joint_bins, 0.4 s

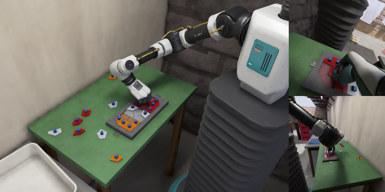R joints -7 54 97 90 -108 -88, 225 -414 896, -29 -7 -95, -26 97 1, 2, tips 15 34 125, 16 57 126, 7 44 65, -10 42 58, -21 41 53. Torso joints 448. Base. Camera 825 344 1726, -47 -61 -64, -81 59 3

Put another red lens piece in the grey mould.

126 132 131 133 130 131 32 127 116 130 126 140 130 128 128 130 128 128 130 128 127 129 128 128 128 128
